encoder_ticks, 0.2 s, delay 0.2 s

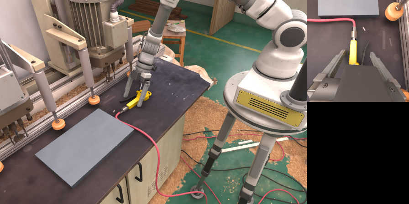R joints -18 58 -2 102 -106 -27 45, 489 244 20, 6 46 -89, 99 -13 0, 80. Torso joints 405. Camera -55 821 689, 45 -60 -66, -80 -60 0
1847,2706,2029,3207,844,1738,2561,80,405

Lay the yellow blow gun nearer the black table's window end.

1888,2697,2017,3234,834,1718,2507,80,405
